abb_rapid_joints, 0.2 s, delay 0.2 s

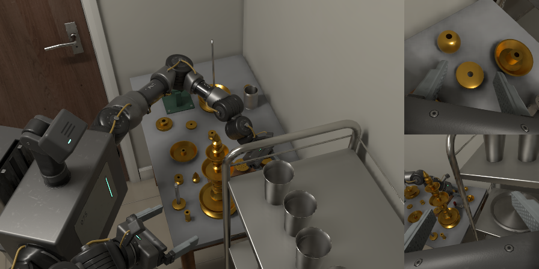R joints 115 47 -50 144 -64 1 -31, 392 -89 1209, 51 79 -35, 85 -53 5, 110. L joints 57 76 -71 110 -33 -15 -92, 570 422 796, 68 -27 -68, -37 -93 0, 66. Torso joints 604. Base. Camera 626 -594 2112, -20 64 -74, 97 24 -5
T_ROB_R: MoveAbsJ [114.8,47.3,-50.0,143.8,-64.0,0.8,-31.4], vmax, fine, tool0;
T_ROB_R: g_MoveTo 110.0;
T_ROB_L: MoveAbsJ [57.3,75.5,-70.7,109.7,-32.8,-15.2,-91.8], vmax, fine, tool0;
T_ROB_L: g_MoveTo 66.4;
Set_torso [604.1];
Set_base [0.0,0.0,0.0];

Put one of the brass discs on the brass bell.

T_ROB_L: MoveAbsJ [55.6,73.5,-71.3,107.2,-30.3,-15.5,-93.8], vmax, fine, tool0;
Set_base [0.1,0.0,0.0];
